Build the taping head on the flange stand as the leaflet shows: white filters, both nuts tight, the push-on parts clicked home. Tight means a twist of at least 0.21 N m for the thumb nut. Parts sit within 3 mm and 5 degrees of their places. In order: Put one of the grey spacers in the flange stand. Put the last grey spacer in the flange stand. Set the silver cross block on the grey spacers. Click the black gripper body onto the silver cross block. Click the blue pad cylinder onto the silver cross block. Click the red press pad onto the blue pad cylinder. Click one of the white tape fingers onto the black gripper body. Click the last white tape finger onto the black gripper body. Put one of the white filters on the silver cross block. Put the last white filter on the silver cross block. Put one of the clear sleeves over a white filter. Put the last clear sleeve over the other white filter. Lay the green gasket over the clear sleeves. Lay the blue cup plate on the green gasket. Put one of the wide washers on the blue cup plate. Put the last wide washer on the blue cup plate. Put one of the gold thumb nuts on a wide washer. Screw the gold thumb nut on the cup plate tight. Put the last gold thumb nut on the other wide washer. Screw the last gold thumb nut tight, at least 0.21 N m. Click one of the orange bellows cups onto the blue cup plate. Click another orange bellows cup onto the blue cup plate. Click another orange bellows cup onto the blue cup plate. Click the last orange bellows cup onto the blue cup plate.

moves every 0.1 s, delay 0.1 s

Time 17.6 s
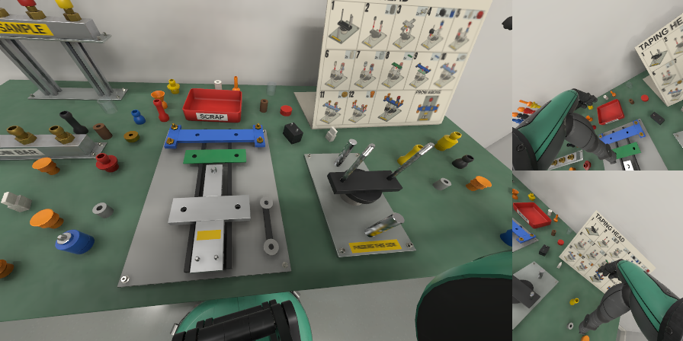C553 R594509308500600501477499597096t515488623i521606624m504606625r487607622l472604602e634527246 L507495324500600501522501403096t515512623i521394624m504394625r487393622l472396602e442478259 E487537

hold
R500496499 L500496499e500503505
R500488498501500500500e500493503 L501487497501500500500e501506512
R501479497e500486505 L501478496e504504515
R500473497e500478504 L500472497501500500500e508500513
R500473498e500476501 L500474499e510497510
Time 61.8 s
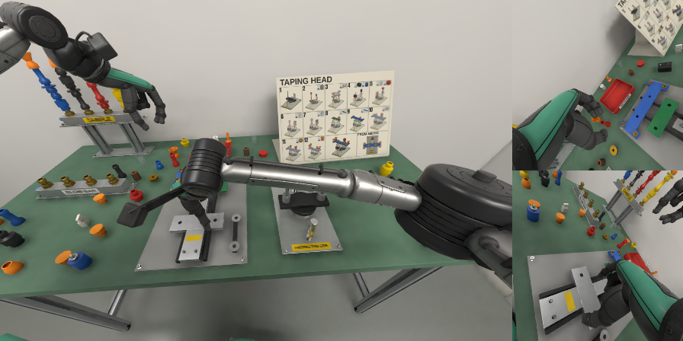C541 R466586312500600500429500571053t515501624i515593625m506544574r490540566l479539559e568549284 L435547357499600500463500407029t515475624i524431626m506431625r490460566l478461559e386533269 E512531

R499514501e500503499
R500514500
R501513500
R500511500
R500506500
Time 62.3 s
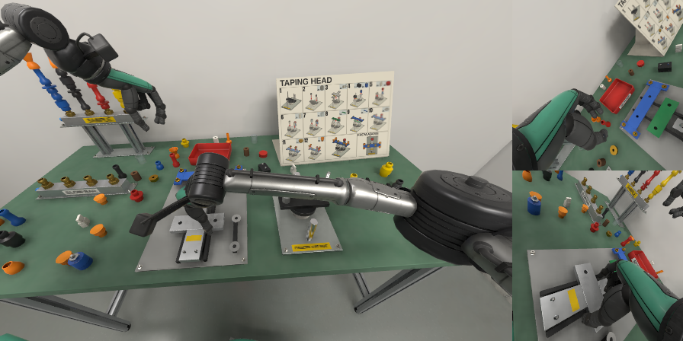C541 R466594313500600500429500570053t515501624i515593625m506544574r490540566l479539559e568552284 L435547357499600500463500407029t515475624i524431626m506431625r490460566l478461559e386533269 E512531

hold
hold
R500501500t500504500i500497500
R500503500t500506500i500494500
Rt500506500
Rt500501500i500493500
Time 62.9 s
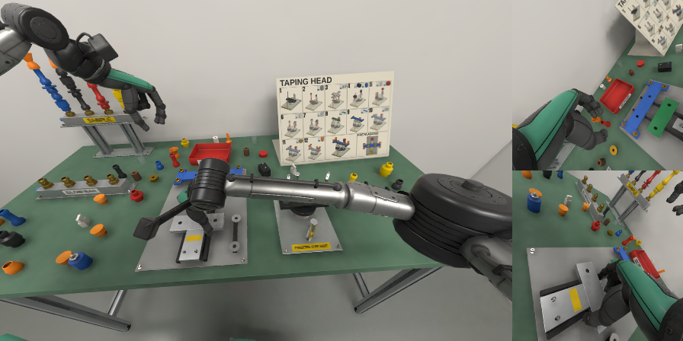C541 R466595313500600501429499570048t514504624i515592625m506544574r490540566l479539559e568553284 L435547357499600500463500407029t515475624i524431626m506431625r490460566l478461559e386533269 E512531

hold
Ri500493500
Ri500493500
Ri500492501
hold
Ri501493501
Ri501494500
Ri501495500
hold
R501502499t501508500i501493500
Rt502522499i502479498m500500497r500500497l500501498
Rt503535495i503466494l501500497
Rt504538494i503467493m500500497r500500497l501501497
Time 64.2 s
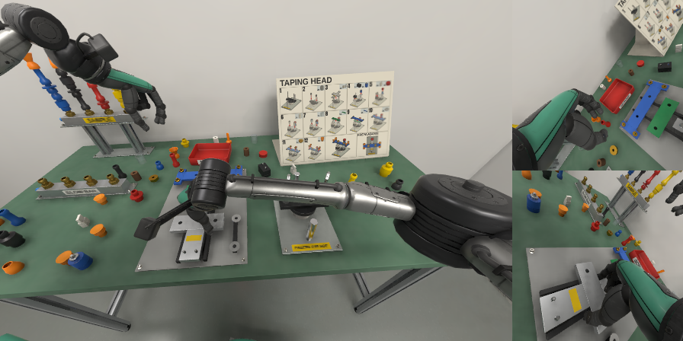C541 R466595313500600500429500570040t514506624i516580625m506544573r490540565l478539558e568553284 L435547357499600500463500407029t515475624i524431626m506431625r490460566l478461559e386533269 E512531

Rt504542491i503467491m500500497r500500497l501501497
R499502501m500500497r500500497
Rt505540492m500500497r500500497l500500498
Rm500500497r500500497l500500498
hold
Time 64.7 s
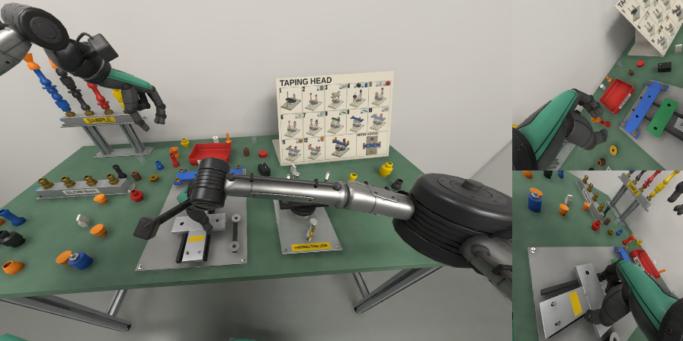C541 R466595313500600500428501570039t514507624i514579625m506544567r490540559l479540554e568552284 L435547357499600500463500407029t515475624i524431626m506431625r490460566l478461559e386534269 E512531

Rm500500497r500501497l500501498
R500501500
R502491499t504540491m500500497l500501498
R506480497
R518469492m500501498r500501499l500501499
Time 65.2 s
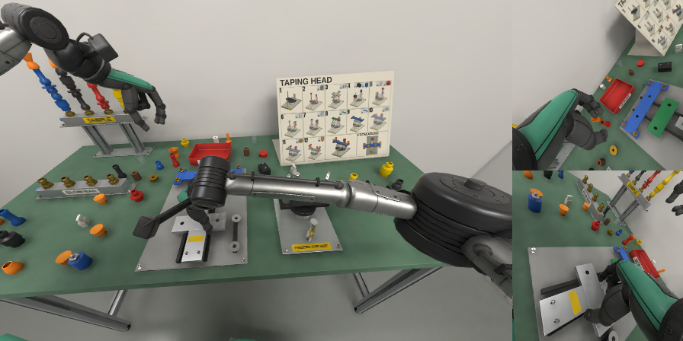C541 R467592312500600500429500570038t515509624i514580625m506544564r490541557l478541551e569551284 L435547357499600500463500407029t515475624i524431626m506431625r490460566l478461559e386533269 E512531

R531463487
R540463487e537484494
R543465489i505465491r499502499e539484491
R545467492e539486487
R546468496e539488484
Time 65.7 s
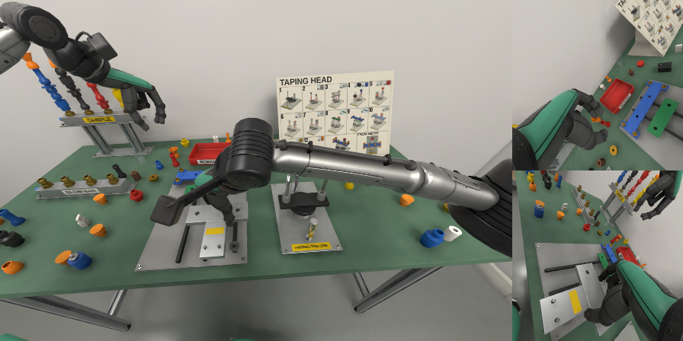C541 R489573306500600501429499570038t515509624i514580625m506545563r490543556l478542551e588544280 L435547357499600500463500407029t515475624i524431626m506431625r490460566l478461559e386534269 E512531

R547469500e537489482
R547469504t501538491e535490480
R547470508e532490479
R547472512
R547475517
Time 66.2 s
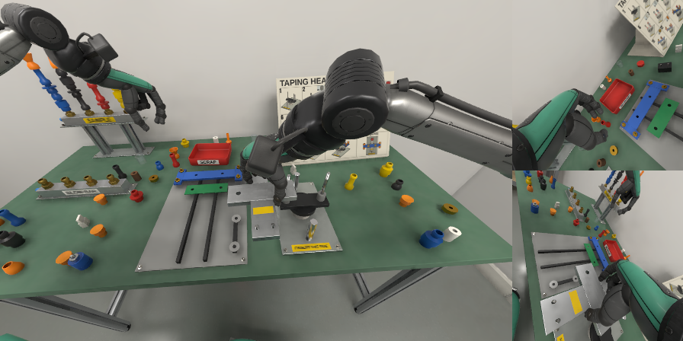C541 R513558310500600500429499570038t513510624i514581625m506545563r490543556l478542551e606540269 L435547357499600500463500407029t515475624i524431626m506431625r490460566l478461559e386533269 E512531

R546477522
R544484526499501499500
R540492527
R528504521
R515512512
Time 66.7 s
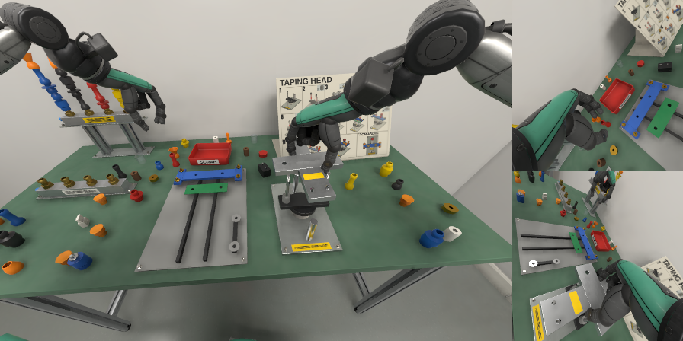C541 R533555322500600499429500570038t513510624i514581625m506545563r490543556l478542551e614540262 L435547357499600500463500407029t515475624i524431626m506431625r490460566l478461559e386533269 E512531

R505510505
R501503501501500500500
hold
hold
hold
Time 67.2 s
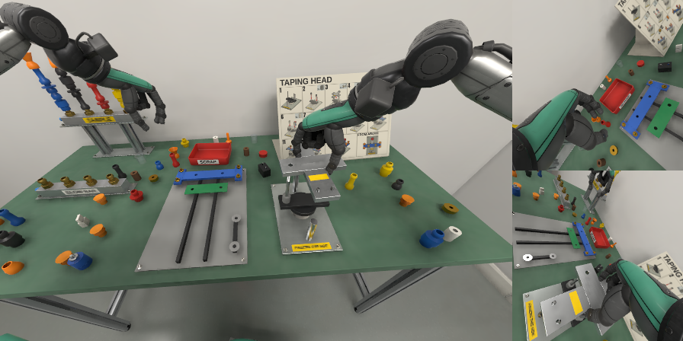C541 R533557323500600500429500570038t513510624i514581625m506545563r490543556l478542551e614541261 L435547357499600500463500407029t515475624i524431626m506431625r490460566l478461559e386533269 E512531

R500498500
R500499500
R500500499499500501500
R500501499
R500501499499501502500
R500502499498501502500
R500502499
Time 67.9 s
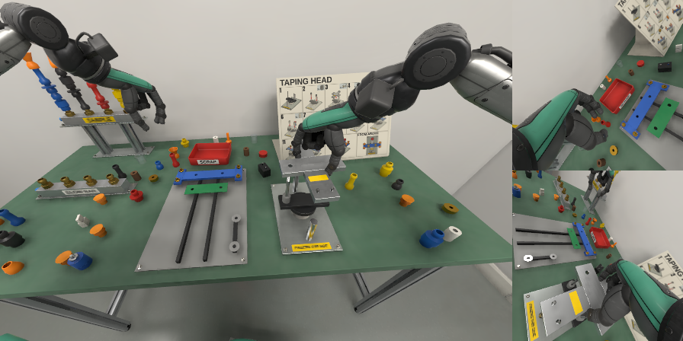C541 R533558323498600499430500571038t513510624i514581625m506545563r490543556l478542551e615542260 L435547357499600500463500407029t515475624i524431626m506431625r490460566l478461559e386533269 E512531

R500502499499500501500
R500502499499500502500
R500501499499500502500
R500501499499501502500
R500502499
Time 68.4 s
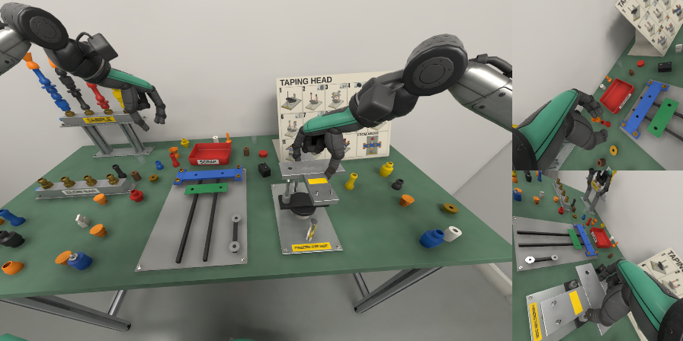C541 R533560322495600496430499571038t513510624i514581625m506545563r490543556l478542551e615544260 L435547357499600500463500407029t515475624i524431626m506431625r490460566l478461559e386533269 E512531

R500503499499500501500
R500504499
R500505500
R500505500
R500504499
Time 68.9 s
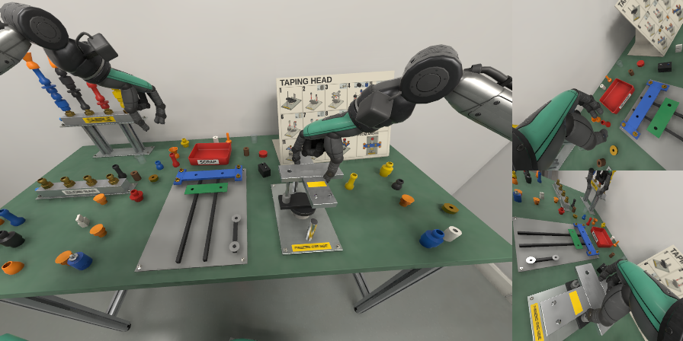C541 R533562322494600495430499571038t513510624i514581625m506545563r490543556l478542551e616545259 L435547357499600500463500407029t515475624i524431626m506431625r490460566l478461559e386533269 E512531

R500504499
R500504499
R500504500
R500504500e502499498
R500504499
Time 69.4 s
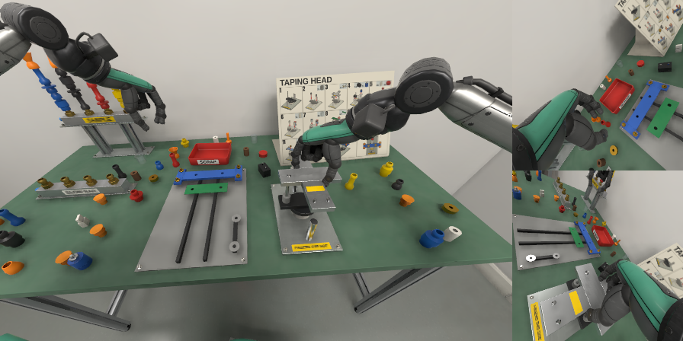C541 R533566322494600495430499572038t513510624i514581625m506545563r490543556l478542551e616546258 L435547357499600500463500407029t515475624i524431626m506431625r490460566l478461559e386533269 E512531

R500504499
R499505499
R500505500
R500504500
R500504500
